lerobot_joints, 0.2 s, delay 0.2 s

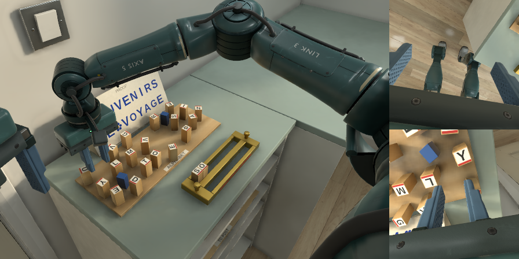R joints 101 21 -118 64 -69 75 56, 580 -159 80, -2 0 -100, 32 95 -1, 28. L joints 118 25 -97 85 115 -97 60, 471 94 283, 0 0 -100, 0 -100 0, 110. Torso joints 357. Base. Camera 226 162 558, 27 -70 -66, -92 -39 3
{"right_j1.pos": 101.5, "right_j2.pos": 20.7, "right_j3.pos": -117.6, "right_j4.pos": 63.9, "right_j5.pos": -68.9, "right_j6.pos": 75.1, "right_j7.pos": 56.3, "right_grip.pos": 26, "left_j1.pos": 117.8, "left_j2.pos": 24.9, "left_j3.pos": -96.8, "left_j4.pos": 84.8, "left_j5.pos": 114.6, "left_j6.pos": -97.4, "left_j7.pos": 60.0, "left_grip.pos": 100, "t1.pos": 356.9, "forward.pos": 0.0, "left.pos": 0.0, "turn_left.pos": 0.0}

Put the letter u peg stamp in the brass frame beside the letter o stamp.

{"right_j1.pos": 98.7, "right_j2.pos": 13.5, "right_j3.pos": -117.2, "right_j4.pos": 50.4, "right_j5.pos": -66.8, "right_j6.pos": 76.9, "right_j7.pos": 64.8, "right_grip.pos": 26, "left_j1.pos": 117.8, "left_j2.pos": 24.9, "left_j3.pos": -96.8, "left_j4.pos": 84.8, "left_j5.pos": 114.6, "left_j6.pos": -97.4, "left_j7.pos": 60.0, "left_grip.pos": 100, "t1.pos": 357.0, "forward.pos": 0.0, "left.pos": 0.0, "turn_left.pos": 0.0}
